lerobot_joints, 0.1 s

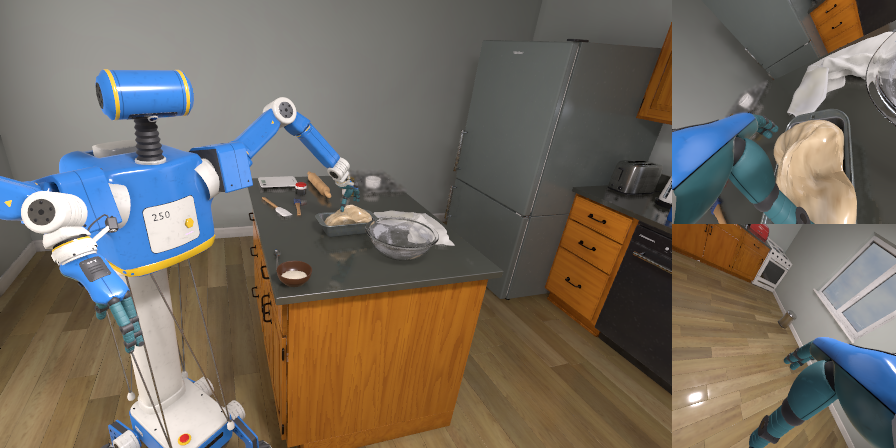R joints 21 123 -13 129 96 -49 45, 462 -330 299, 0 0 -100, 100 0 0, 96, tips 15 -12 123, 21 106 124, 4 106 125. L joints 15 126 -77 92 84 -32 98, 208 798 125, 0 0 -100, 14 -99 0, 96, tips 15 28 114, 21 -122 114, 4 -122 115. Torso joints 707. Base. Camera 1081 -566 780, -52 75 -42, 81 59 6
{"right_j1.pos": 20.9, "right_j2.pos": 122.6, "right_j3.pos": -12.5, "right_j4.pos": 129.4, "right_j5.pos": 95.6, "right_j6.pos": -48.8, "right_j7.pos": 44.8, "right_grip.pos": 100, "right_thumb_x.pos": 15.0, "right_thumb_y.pos": -12.0, "right_thumb_z.pos": 123.1, "right_index_x.pos": 21.2, "right_index_y.pos": 105.6, "right_index_z.pos": 124.3, "right_middle_x.pos": 4.0, "right_middle_y.pos": 106.3, "right_middle_z.pos": 125.3, "left_j1.pos": 14.9, "left_j2.pos": 126.0, "left_j3.pos": -76.9, "left_j4.pos": 91.9, "left_j5.pos": 83.7, "left_j6.pos": -32.1, "left_j7.pos": 98.4, "left_grip.pos": 100, "left_thumb_x.pos": 15.2, "left_thumb_y.pos": 28.1, "left_thumb_z.pos": 114.0, "left_index_x.pos": 21.2, "left_index_y.pos": -121.5, "left_index_z.pos": 114.4, "left_middle_x.pos": 3.9, "left_middle_y.pos": -121.8, "left_middle_z.pos": 115.4, "t1.pos": 706.8, "forward.pos": 0.0, "left.pos": 0.0, "turn_left.pos": 0.0}

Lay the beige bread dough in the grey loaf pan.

{"right_j1.pos": 21.0, "right_j2.pos": 122.8, "right_j3.pos": -12.7, "right_j4.pos": 129.4, "right_j5.pos": 95.7, "right_j6.pos": -48.7, "right_j7.pos": 44.8, "right_grip.pos": 100, "right_thumb_x.pos": 15.0, "right_thumb_y.pos": -12.0, "right_thumb_z.pos": 123.1, "right_index_x.pos": 21.2, "right_index_y.pos": 105.6, "right_index_z.pos": 124.3, "right_middle_x.pos": 4.0, "right_middle_y.pos": 106.3, "right_middle_z.pos": 125.3, "left_j1.pos": 13.9, "left_j2.pos": 123.7, "left_j3.pos": -77.0, "left_j4.pos": 91.5, "left_j5.pos": 80.0, "left_j6.pos": -31.4, "left_j7.pos": 102.4, "left_grip.pos": 100, "left_thumb_x.pos": 14.7, "left_thumb_y.pos": 28.3, "left_thumb_z.pos": 113.8, "left_index_x.pos": 21.2, "left_index_y.pos": -121.5, "left_index_z.pos": 114.4, "left_middle_x.pos": 4.0, "left_middle_y.pos": -121.6, "left_middle_z.pos": 115.3, "t1.pos": 706.9, "forward.pos": 0.0, "left.pos": 0.0, "turn_left.pos": 0.0}
